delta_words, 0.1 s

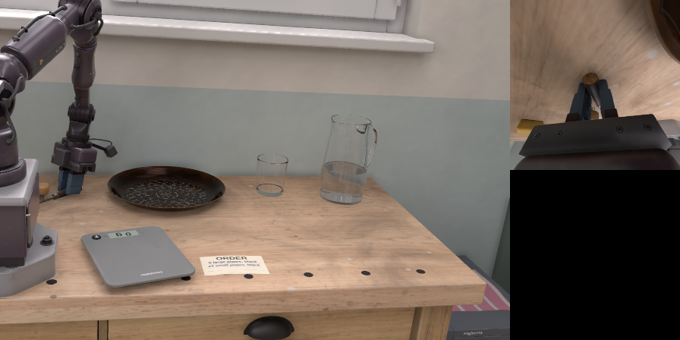R -395 573 1431, -12 98 -18, 84 0 -55, 17. Camera 590, 3 32 95, 100 -9 0

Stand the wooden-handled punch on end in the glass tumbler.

R right 0 close 17
